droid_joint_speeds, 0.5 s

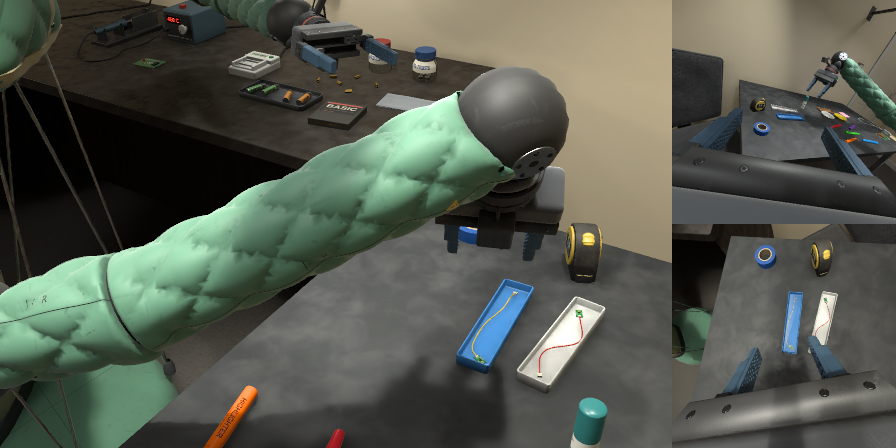R joints 28 44 -8 92 76 -101 119, 783 -477 172, 10 48 -87, 98 -22 -1, 66. L joints 36 47 -62 124 5 -15 -126, 665 -6 206, 56 -82 -7, -82 -57 11, 110. Torso joints 717. Camera 629 -1095 587, -1 85 -53, 100 -1 -2

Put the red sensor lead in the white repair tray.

done
